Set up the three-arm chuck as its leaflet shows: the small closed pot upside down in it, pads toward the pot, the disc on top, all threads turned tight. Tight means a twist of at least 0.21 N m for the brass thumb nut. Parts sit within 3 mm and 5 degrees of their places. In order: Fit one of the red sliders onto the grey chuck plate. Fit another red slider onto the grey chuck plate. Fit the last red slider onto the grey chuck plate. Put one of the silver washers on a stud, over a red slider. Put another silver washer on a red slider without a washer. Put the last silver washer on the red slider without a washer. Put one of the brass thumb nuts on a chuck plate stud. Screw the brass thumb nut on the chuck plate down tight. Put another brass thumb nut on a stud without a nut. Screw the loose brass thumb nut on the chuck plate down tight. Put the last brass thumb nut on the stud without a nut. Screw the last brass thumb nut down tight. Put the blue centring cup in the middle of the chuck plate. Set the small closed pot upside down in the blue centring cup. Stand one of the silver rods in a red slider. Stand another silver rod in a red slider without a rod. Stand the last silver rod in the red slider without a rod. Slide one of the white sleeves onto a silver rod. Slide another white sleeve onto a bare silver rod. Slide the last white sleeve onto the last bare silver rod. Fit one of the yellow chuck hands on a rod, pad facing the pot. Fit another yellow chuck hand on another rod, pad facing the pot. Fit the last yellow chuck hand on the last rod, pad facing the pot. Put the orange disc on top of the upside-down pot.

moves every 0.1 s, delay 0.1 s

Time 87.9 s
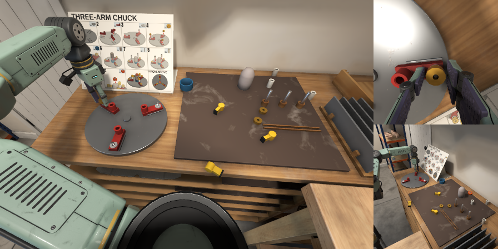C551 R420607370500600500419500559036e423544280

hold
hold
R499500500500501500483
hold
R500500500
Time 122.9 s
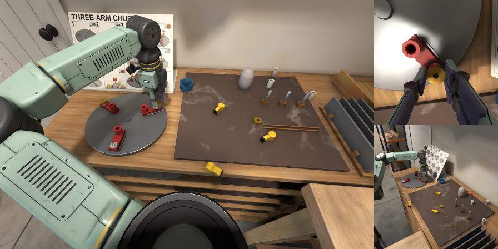C551 R474606366500600500534500594028e425554291

R499500501500552500500
R499500501500552500500
R499500501500552500500
R500500501500552500500e501498501
R500500501500552500500
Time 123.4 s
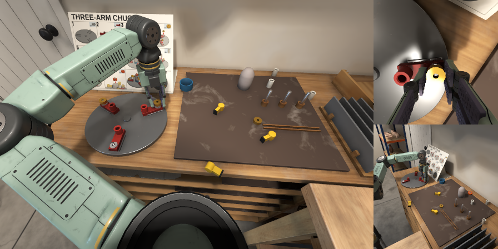C551 R474606367500600499597500525028e424560293

R500500501501552500500
R500500501501553500500
R500500501500552500500e501493499
R500500501500552500500
R500500501500553500500e500499500
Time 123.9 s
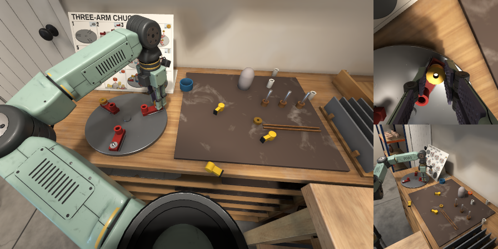C551 R474606367500600500575500434028e424560293

R500500501500553500500
R500500501500553500500e501494499
R500499501500552500500
R500499501500551500500
R500499500500552500500
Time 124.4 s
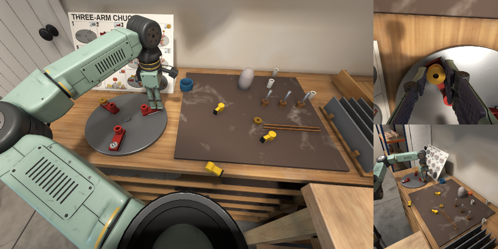C551 R474606367500600500487500401028e424559293

R500499500501552500500e500497499
R500499500500552500500e501490498
R500499500500552500500
R500499500500552500500
R500499500500551500500
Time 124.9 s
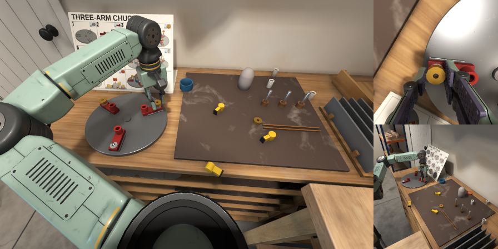C551 R474606366500600500411500455028e424560293

R500499500500546500500
R500499500500540500500
R500499500500522500500
R500499500500507500500
hold
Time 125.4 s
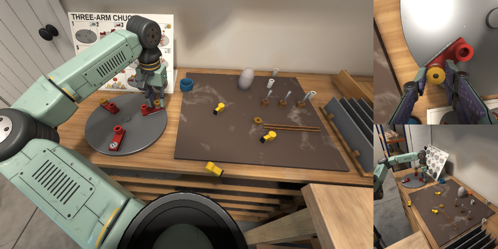C551 R474606366500600500404500528028e424564294

hold
R500499500500500500510
R500499500500500500508
hold
hold
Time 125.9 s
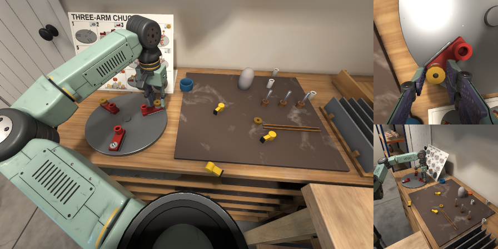C551 R474606367500600500404500529036e424564294

R500501500500491500500
R500501500500475500500
R500500500500461500500
R500500500500452500500
R500500500500447500500
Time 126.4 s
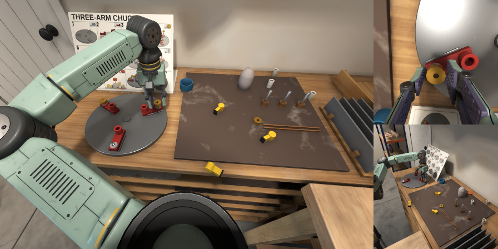C551 R474606367500600500401500487036e424562293

R500501500500445500500
R500501501500445500500
R500500501501447500500
R500500500500447500500
R500500500500446500500
